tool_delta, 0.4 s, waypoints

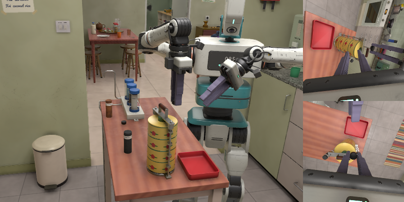R 100 373 993, 1 100 1, 31 1 -95, 25. L 218 391 1049, -71 65 -28, -48 -73 -49, 30. Base. Camera 682, 1 36 93, 100 -3 0

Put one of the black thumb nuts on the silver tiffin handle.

R479516516500499490494 L454545567476496524500 B500500500
